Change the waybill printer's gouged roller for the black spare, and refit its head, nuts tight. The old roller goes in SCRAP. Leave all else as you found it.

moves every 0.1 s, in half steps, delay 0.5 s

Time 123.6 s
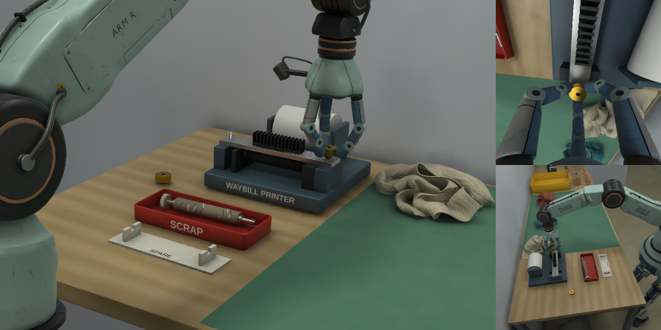C520 R538604567500600500586500551021t500482647i517509646m484509646e486519501

R500506500500612498500
R500506500500612498500
R502506500500612498500
R500506500500612498500
R500506500500612498500
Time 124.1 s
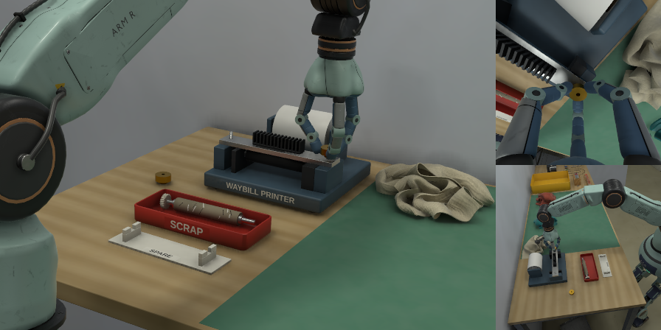C520 R538604567500600500588500452021t500482647i516509646m483509647e486519501

R500506500498602499500
R500506500498566499500
Ri488494494
R500504500500504500500
hold
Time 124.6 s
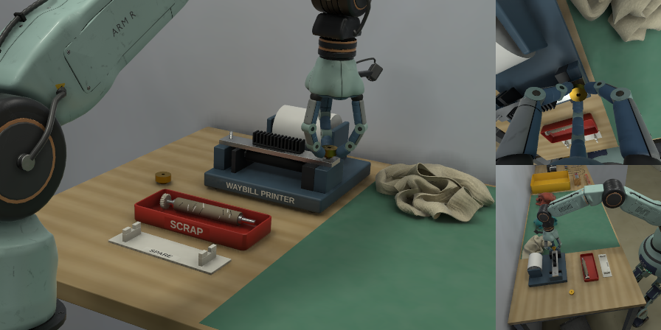C520 R538604567500600501493501400021t500482646i516510646m483509647e486518501

Rt500508497i491495496m511493495
R500502500t500503499i497498499m504498498
R498500500500490500500t500499500i501501500m499500500
R498500500500452500500t500497500i502502500m497501500
R500502500499412502500t500495500i504502500m496502500
